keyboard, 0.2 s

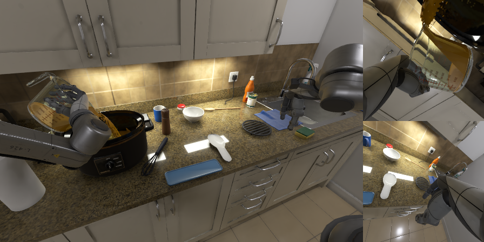R 366 287 460, 0 100 -1, 20 1 98, 31, tips 13 18 134, 16 84 135, 6 47 80, -11 43 71. L -422 209 473, -95 -27 13, -16 6 -99, 4, tips 16 -38 135, 22 -52 131, 9 -65 140, -10 -81 132. Base. Camera 1497, 0 53 85, 100 0 0

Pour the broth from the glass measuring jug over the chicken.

L> d6 r3 w2 k1 j4 x4 thumb -1 1 0
